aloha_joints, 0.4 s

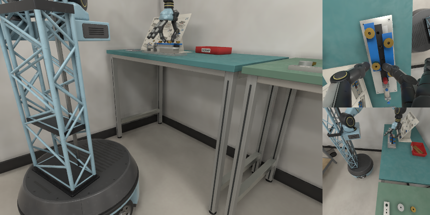R joints -35 57 -77 114 63 67 141, 619 -183 945, 0 -1 -100, -86 52 -1, 33, tips 0 -29 176, 30 125 157, 0 27 178, -30 125 157. Torso joints 481. Base. Camera -510 -825 951, 80 49 -35, 53 -85 1
[-0.615, 1.001, -1.353, 1.992, 1.100, 1.165, 2.469, 0.22, 0.000, -0.029, 0.176, 0.030, 0.125, 0.157, 0.000, 0.027, 0.178, -0.030, 0.125, 0.157, 0.481, 0.000, 0.000, 0.000]

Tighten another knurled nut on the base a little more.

[-0.622, 0.970, -1.381, 1.979, 1.053, 1.186, 2.453, 0.22, 0.000, -0.030, 0.177, 0.030, 0.125, 0.157, 0.000, 0.028, 0.178, -0.030, 0.124, 0.157, 0.481, 0.000, 0.000, 0.000]
